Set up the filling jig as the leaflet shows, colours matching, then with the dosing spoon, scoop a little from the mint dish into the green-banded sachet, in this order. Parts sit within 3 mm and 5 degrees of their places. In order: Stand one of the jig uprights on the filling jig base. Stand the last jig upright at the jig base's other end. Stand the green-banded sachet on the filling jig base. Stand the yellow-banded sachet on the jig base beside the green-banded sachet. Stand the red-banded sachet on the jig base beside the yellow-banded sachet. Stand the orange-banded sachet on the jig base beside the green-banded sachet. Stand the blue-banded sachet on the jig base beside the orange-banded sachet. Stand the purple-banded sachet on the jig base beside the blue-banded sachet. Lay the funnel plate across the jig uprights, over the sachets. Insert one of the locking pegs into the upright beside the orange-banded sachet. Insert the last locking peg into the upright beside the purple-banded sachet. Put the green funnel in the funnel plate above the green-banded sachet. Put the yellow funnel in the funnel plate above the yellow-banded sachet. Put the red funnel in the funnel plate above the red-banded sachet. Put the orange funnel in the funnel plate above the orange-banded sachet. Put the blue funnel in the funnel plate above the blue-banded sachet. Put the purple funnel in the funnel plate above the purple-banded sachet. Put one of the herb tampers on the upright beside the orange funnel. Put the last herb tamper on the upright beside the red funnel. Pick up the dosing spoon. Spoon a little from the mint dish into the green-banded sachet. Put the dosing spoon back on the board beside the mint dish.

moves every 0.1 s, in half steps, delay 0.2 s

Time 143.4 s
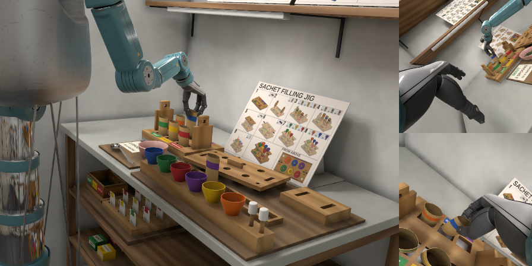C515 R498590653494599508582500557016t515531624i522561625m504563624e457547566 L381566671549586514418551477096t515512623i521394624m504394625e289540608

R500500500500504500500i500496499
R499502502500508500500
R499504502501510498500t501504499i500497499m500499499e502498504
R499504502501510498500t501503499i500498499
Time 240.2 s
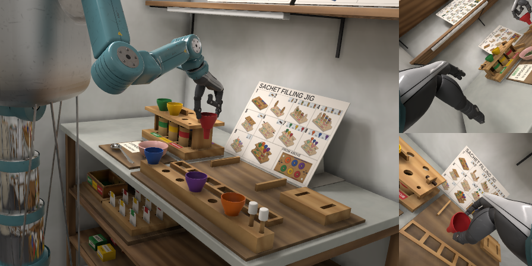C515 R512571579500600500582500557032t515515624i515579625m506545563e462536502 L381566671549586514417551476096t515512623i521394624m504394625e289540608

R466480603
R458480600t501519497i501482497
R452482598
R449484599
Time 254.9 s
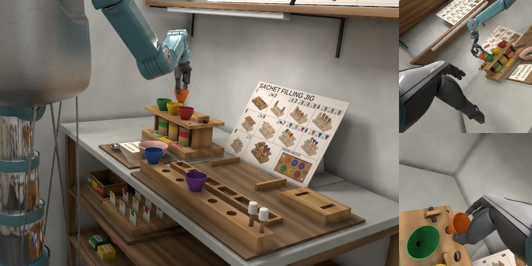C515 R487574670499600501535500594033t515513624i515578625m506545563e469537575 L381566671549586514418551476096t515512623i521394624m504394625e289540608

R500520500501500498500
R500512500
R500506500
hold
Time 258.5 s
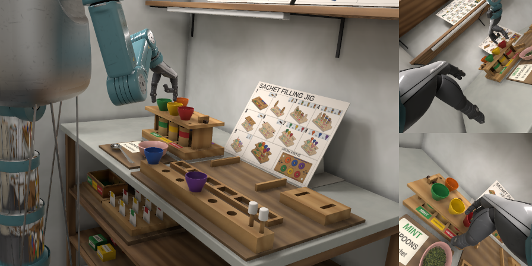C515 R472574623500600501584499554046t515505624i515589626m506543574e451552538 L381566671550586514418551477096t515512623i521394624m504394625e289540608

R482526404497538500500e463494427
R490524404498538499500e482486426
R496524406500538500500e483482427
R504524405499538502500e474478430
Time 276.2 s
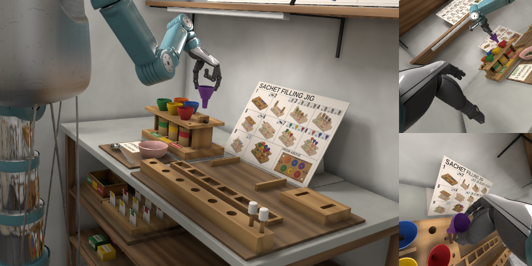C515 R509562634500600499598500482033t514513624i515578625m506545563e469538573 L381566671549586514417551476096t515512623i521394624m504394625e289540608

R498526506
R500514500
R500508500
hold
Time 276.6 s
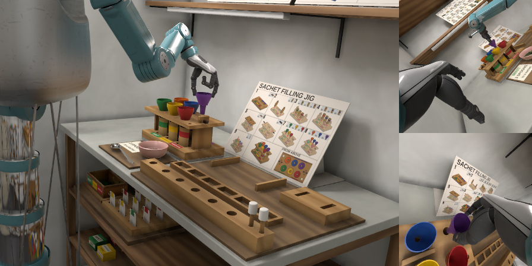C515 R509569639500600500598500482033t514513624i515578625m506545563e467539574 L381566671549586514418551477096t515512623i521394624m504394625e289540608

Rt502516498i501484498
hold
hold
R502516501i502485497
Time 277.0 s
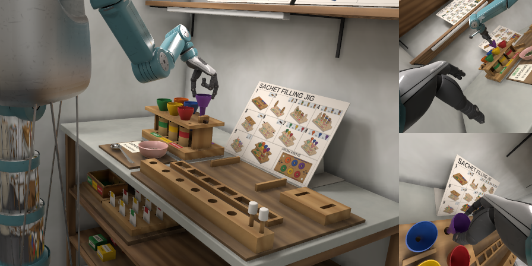C515 R509569639500600500598500483033t515513624i515578625m506545563e467539574 L381566671549586514418551477096t515512623i521394624m504394625e289540608

R500532503500500497500t501515499i502486498
R499542502t500514499
R500540500t501515498
R500530500t501517498i501484498
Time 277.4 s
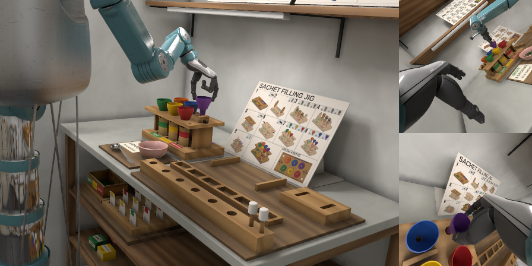C515 R509574639501600500598499483033t515513625i516578625m506545563e466540573 L381566671549586514418551477096t515512623i521394624m504394625e289540608

R500518500t501518497i501484497
R500510500i501483497
Rt501516498
Rt501515498i502484497
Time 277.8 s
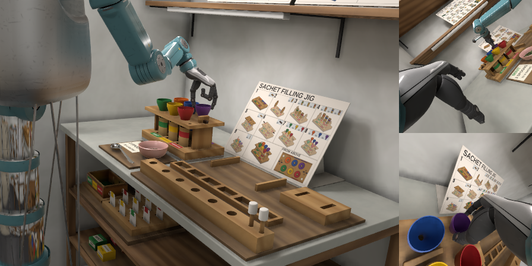C515 R509580639501600500598499483033t515513625i515578626m506545563e465541573 L381566671549586514418551477096t515512623i521394624m504394625e289540608

R500500500i502485498
hold
hold
Rt500508499i500492499
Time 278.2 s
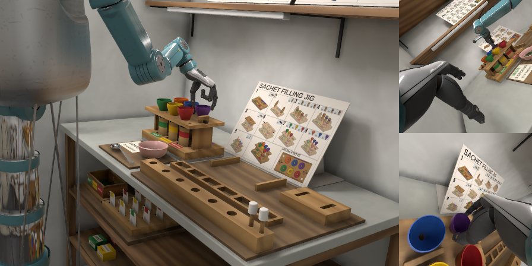C515 R509580639501600500598499483033t515513624i516578626m506545563e465541573 L381566671549586514418551477096t515512623i521394624m504394625e289540608

Rt500499500i500499500
Ri500501500
Rt500499500i500502500
Rt500499500i500502500
Rt500498500i500502500
Rt500495500i500506500m500499504
Rt500496500m500498507
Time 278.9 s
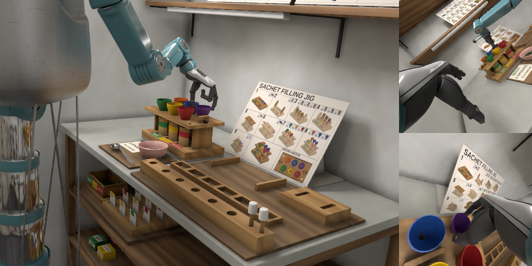C515 R509580639501600500598499483037t515511624i516581626m506545563e465541573 L381566671549586514418551477096t515512623i521394624m504394625e289540608

Rt500498500m500499509
hold
Rm500501504
hold
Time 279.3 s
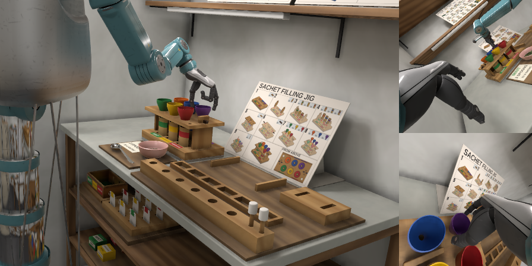C515 R509580639501600500598499483043t515507624i516586626m506543571e465541573 L381566671549586514418551477096t515512623i521394624m504394625e289540608

Rm500500502
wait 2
R500480500
R500462493t500502500i499498500
R506454465t500508500i499492500
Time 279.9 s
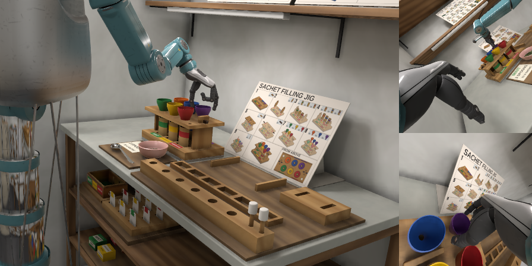C515 R509580639501600500598499483043t515507624i516586626m506543574e465540573 L381566671549586514418551477096t515512623i521394624m504394625e289540608

R511462432500498500500t500511500i500489500
R516480408500496500500t500511500i500489500e527518414
R520500396499494502500t500509500i500495500
R520510392t500502500i500495500
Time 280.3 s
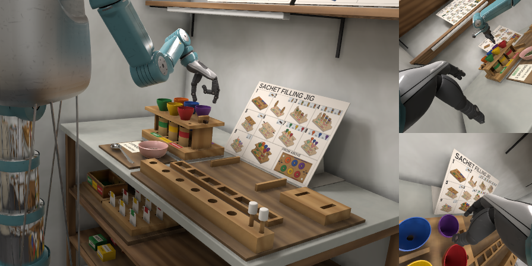C515 R510571629502600501599499484030t515515624i515578626m506543574e469543561 L381567671550586514418551477096t515512623i521394624m504394625e289540608

R519514393500496500500t500502500
R519514393498494499500t500502499i500495499
R519514393t501512498i501487497m500500498
R519514393499496502500t500502500i500498500m500501500e490484393
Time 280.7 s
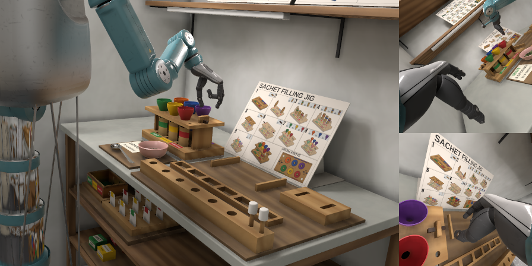C515 R514573606501600501599499487022t515520624i515572626m506543574e470545538 L381566671550586514418551477096t515512623i521394624m504394625e289540608

R519514393499496502500t500499501i500503501e486478392
R518512392500496500500m500500501
R518514392500496500500
R519514393500496500500t500499500
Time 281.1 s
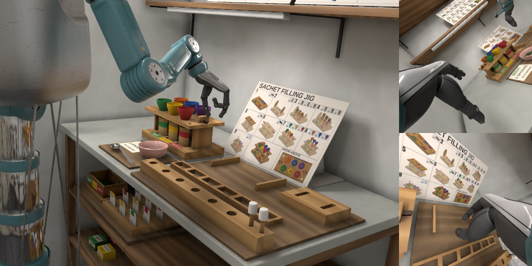C515 R519576583501600500600499491018t515524624i515569625m506544574e466541515 L381566671550586514418552477096t515512623i521394624m504394625e289540608

R520514392498494499500
R520514392e462456419
R519512393500496500500
R518512392499496502500
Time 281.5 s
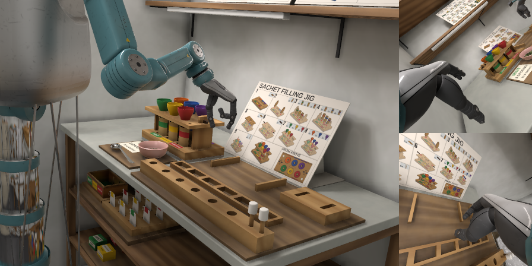C515 R523579560501600500600499495019t515523625i515571626m506544574e458533497 L381566671550586514418552477096t515512623i521394624m504394625e289540608

R518514392499496502500
R519514393500494500500e449476464
R520514392e441498483
R519514391498496499500e447504492
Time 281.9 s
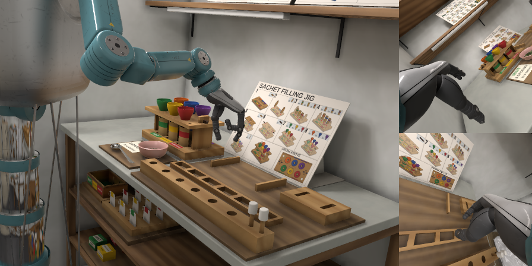C515 R527581537500600500600500498019t515523625i515571626m506543574e449525485 L381566671550586514418551477096t515512623i521394624m504394625e289540608

R518514392498496499500e463500493
R519514393500494500500e478490489
R519514393e489484487
R520512392500496500500e498484489
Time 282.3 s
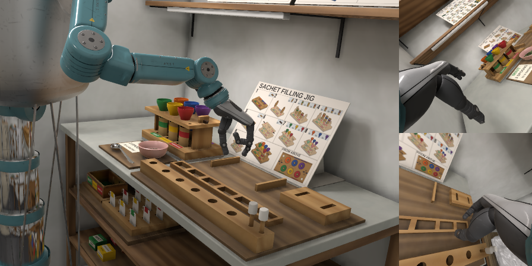C515 R531584514500600500600500502019t515523625i515571626m506543574e441524483 L381567671550586514418551476096t515512623i521394624m504394625e289540608

R519512393498496499500e503494495
R519512393498494499500e511506505
R517514397e518514513
R514516414500496500500e525508510
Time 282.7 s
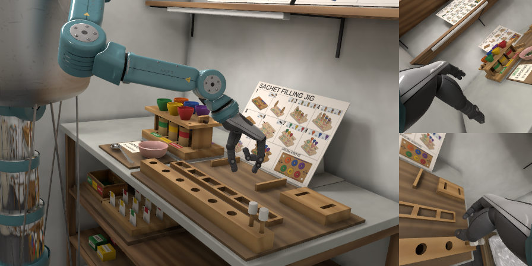C515 R535587491500600500600500505019t515523625i515571626m506543574e441522482 L381567671550586514418551476096t515512623i521394624m504394625e289540608

R511518439
R506516465
R503514482497498500500
R502510494
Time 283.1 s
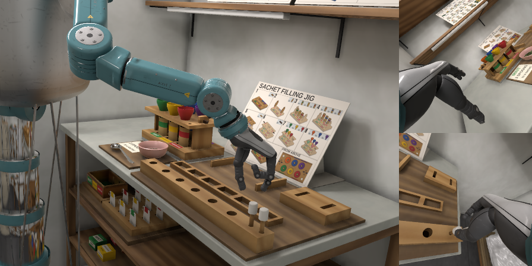C515 R538590475500600501600500508019t515523625i515571626m506543574e446523483 L381566671549586514418551477096t515512623i521394624m504394625e289540608

R501506498
hold
hold
hold
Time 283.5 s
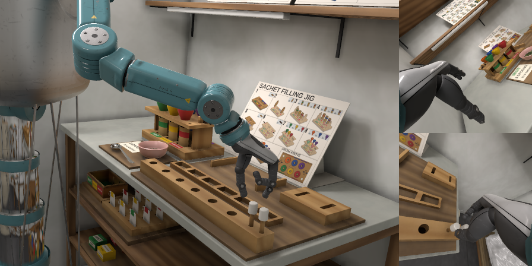C515 R538592473500600500600500508019t515523625i515571626m506543574e447523484 L381566671549586514418551476096t515512623i521394624m504394625e289540608

R500514500
R500530500
R500536500501500498500
R499534502
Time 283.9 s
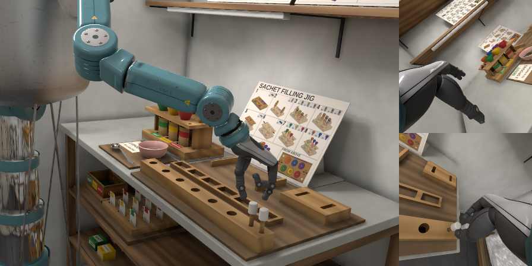C515 R538595473500600500600500508019t515523625i515571626m506543574e448525485 L381566671549586514418551477096t515512623i521394624m504394625e289540608

R499520502
hold
hold
Rt500504500i500497500
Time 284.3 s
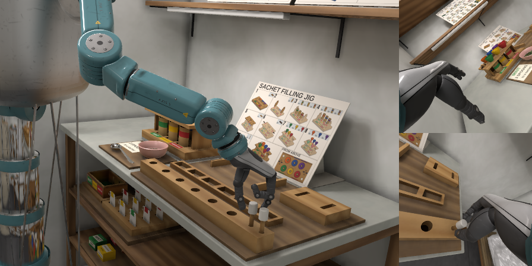C515 R538600474500600500600500508019t515523625i515571626m506543574e449527487 L381566671549586514418551477096t515512623i521394624m504394625e289540608

Rt500506500i500494500
hold
Rt500505500i500494500
R500502500t500505500i500494500
hold
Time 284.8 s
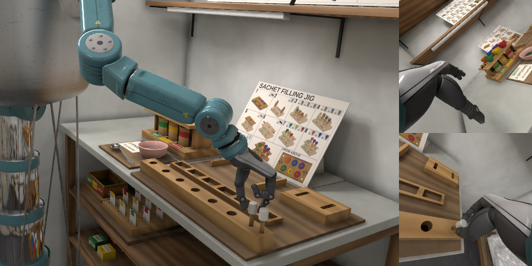C515 R538600474500600500600500508010t515529625i516565626m506543574e449527487 L381566671549586514418551477096t515512623i521394624m504394625e289540608

R500500500t501506498i501493498
Rt502518494i503482493m500500497
Rt502524491i504477490
Rt502521493i503480492m500500497
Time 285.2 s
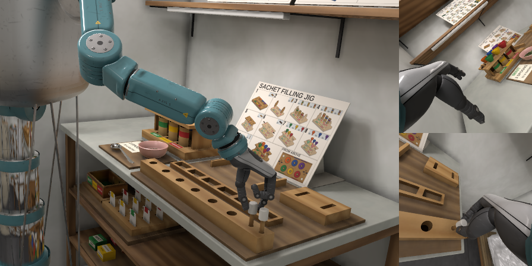C515 R538600474500600500600500508006t515531624i516561625m506543573e449527487 L381566671549586514418551477096t515512623i521394624m504394625e289540608

Rt502521492i504480492m500500497
Rt502521493i504480492m500500497
Rt502520493i503481492m500500497
R500496500t502518494i500481493m500500497
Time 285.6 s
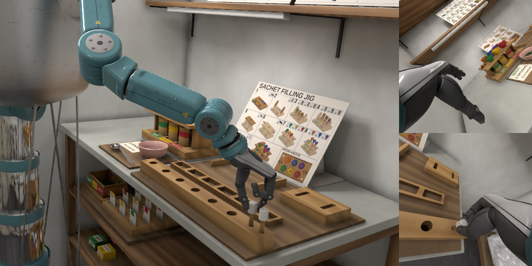C515 R538600474500600500600500508005t515532624i518560625m506544569e449527487 L381566671549586514418551477096t515512623i521394624m504394625e289540608

R500480500i501482493m500500497
R500458500t503517495i502483494m500500497
R499430502t503516495i503484494m500500497
R498406506t502515495e473476476
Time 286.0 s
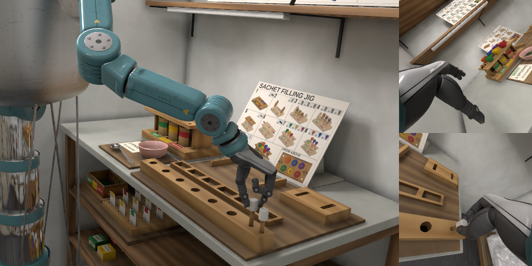C515 R538595474500600500600500508005t515532624i516561625m506544566e448525485 L381566671549586514418551477096t515512623i521394624m504394625e289540608

R495398521500498500500i503485495m500501498e473496490
R491402537500494500500t502515495i502486495e474504499
R484424564500490500500i502485495e474502499
R477448587500488500500t502516495e476502500
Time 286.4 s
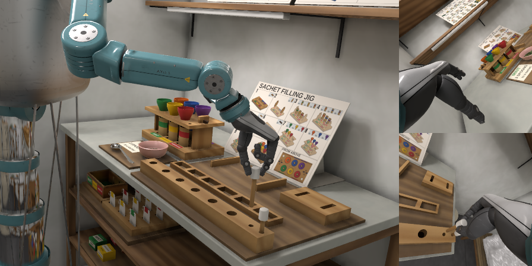C515 R537575478501600500599499510006t515532624i516561625m506545563e442523482 L381567671549586514418551476096t515512623i521394624m504394625e289540608

R473472601502486501500i502484494
R472484608502484501500
R473488611502484501500
R471488610502484501500
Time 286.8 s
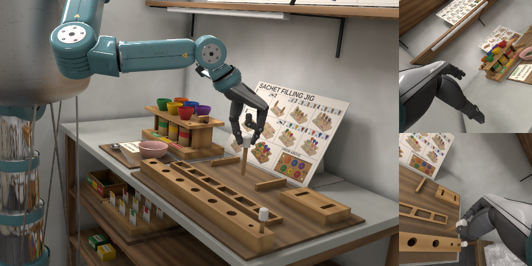C515 R531567498501600500598499520006t515532624i515561625m507545563e437524483 L381566671549586514418551477096t515512623i521394624m504394625e289540608

R472490608502484501500
R472490608502484501500
R472488608502484501500
R472488608500484500500e524512512
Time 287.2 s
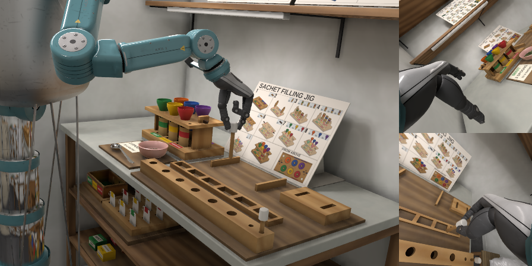C515 R525565522501600500595499531006t516532624i515561625m507545563e437528486 L381566671549586514418551476096t515512623i521394624m504394625e289540608

R472488608500484500500
R471488607502484501500
R471488610502484501500
R471488610500484500500
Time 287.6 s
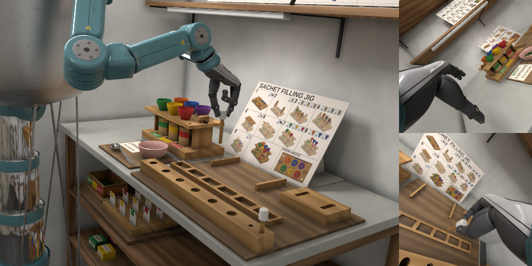C515 R519562545501600500591499542006t516532624i515561625m507545563e443531490 L381566671549586514418551476096t515512623i521394624m504394625e289540608

R472488608500484500500
R472488608502484501500
R472488608502484501500
R471488607500484500500
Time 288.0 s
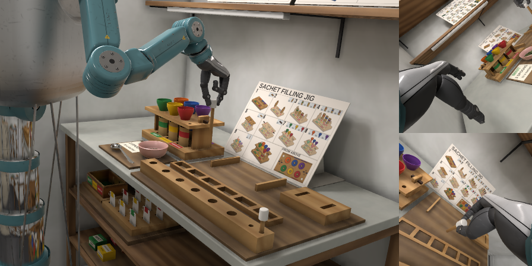C515 R513560568500600500585500552006t516532624i515561625m507545563e454537499 L381566671549586514417551476096t515512623i521394624m504394625e289540608

R471488607500484500500
R472488608502484501500
R472488608502484501500
R471486607500484500500
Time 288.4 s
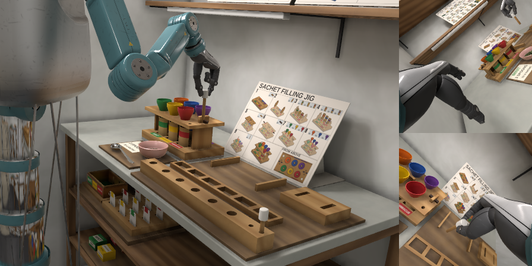C515 R507557591500600500579500562006t516532624i515561625m507545563e466540514 L381566671549586514417551476096t515512623i521394624m504394625e289540608

R471486607500484500500
R471488610502484501500
R471488610502484501500
R472488608502484501500
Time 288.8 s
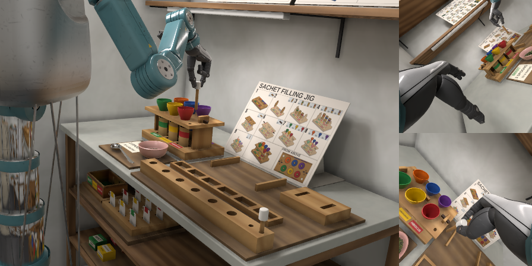C515 R501554614500600500571500570006t516532624i515561625m507545563e476541533 L381566671549586514417551476096t515512623i521394624m504394625e289540608

R471488607502484501500
R470488608502484501500
R470488608502484501500
R471488610502484501500
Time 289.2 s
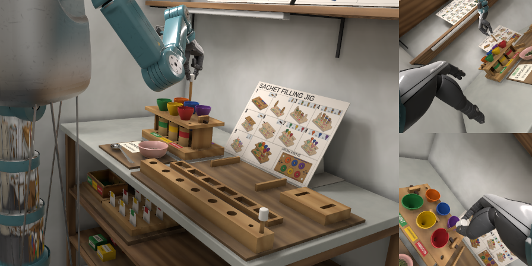C515 R495552637500600499563501578006t516532624i515561625m507545563e478539555 L381566671549586514417551476096t515512623i521394624m504394625e289540608

R471488610503484500500
R470488608503484500500
R470492608502484501500
R471498607502484501500
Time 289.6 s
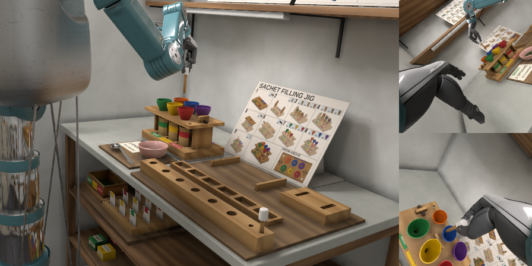C515 R489549661500600499553500585006t516532624i515561625m507545563e475533575 L381567671549586514417551476096t515512623i521394624m504394625e289540608

R473526596502486501500
R476556581503488500500
R483574552503492500500
R490574525
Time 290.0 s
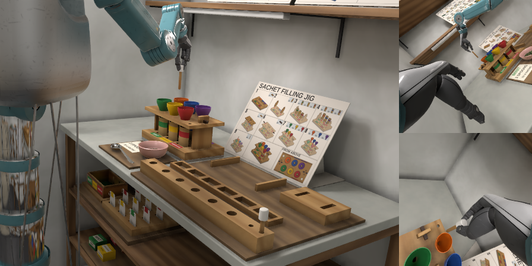C515 R484554681500600499545501590006t516532624i515561625m507545563e469526590 L381567671549586514417551476096t515512623i521394624m504394625e289540608

R496556509
R498534503502498501500
R498518499
R498510499502500501500
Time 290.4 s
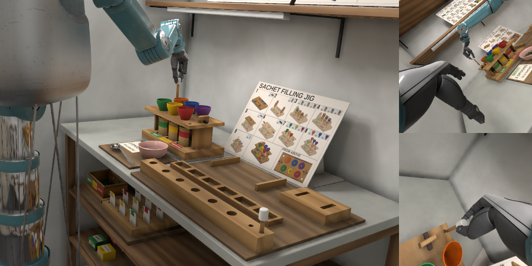C515 R483565684500600499543500590006t516532624i515561625m507545563e466527591 L381566671549586514417551477096t515512623i521394624m504394625e289540608

Rt501516495
R500502500
hold
hold
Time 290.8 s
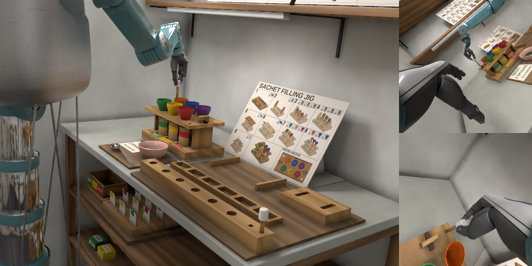C515 R482567684500600500543500590006t516532624i515561625m507545563e466528590 L381566671549586514418551477096t515512623i521394624m504394625e289540608

R500504500
R499508502
R499512502
R499512502
R498510499
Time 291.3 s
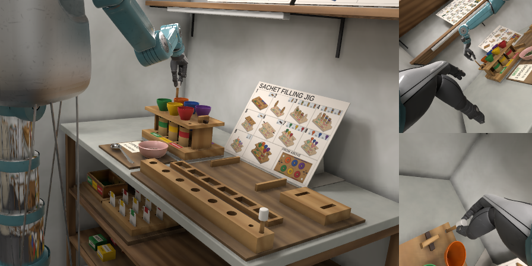C515 R482568685500600500543500590006t516532624i515561625m507545563e465528591 L381566671549586514418551477096t515512623i521394624m504394625e289540608

R498508499
R500506500
hold
hold
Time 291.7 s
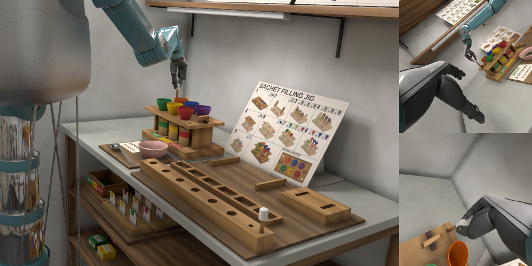C515 R482570685500600500543500590006t516532624i515561625m507545563e465529590 L381566671549586514418551477096t515512623i521394624m504394625e289540608

R500500500
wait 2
R500518500
R500534500
R500544500502500501500
R500548500
